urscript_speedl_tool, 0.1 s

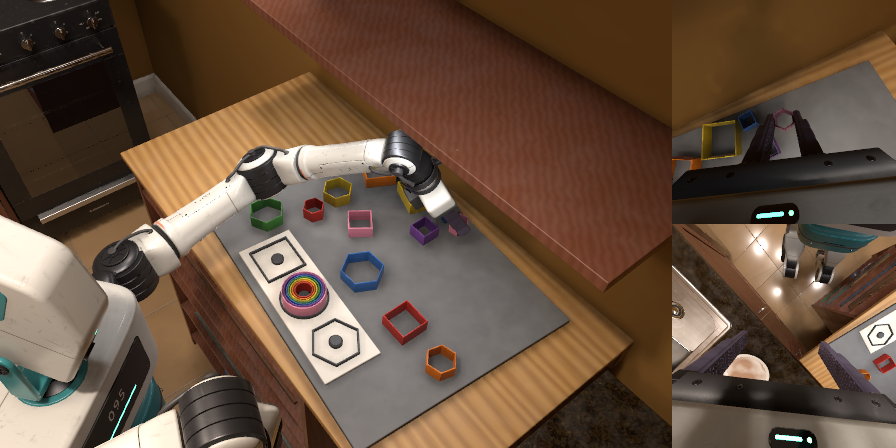R -94 738 207, 0 100 0, 21 0 98, 128. L 237 919 810, 50 85 16, 30 0 -95, 34. Base. Camera 1911, 0 75 66, 100 0 0

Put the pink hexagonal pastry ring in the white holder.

speedl(in_tool([0.000, 0.000, 0.000, 0.00, 0.00, 0.00]), a=5) # right
rq_move(0) # right
speedl(in_tool([-0.176, 0.115, -0.113, -0.28, 0.03, 0.46]), a=5) # left
rq_move(193) # left
set_base([0.000, 0.000, 0.00])
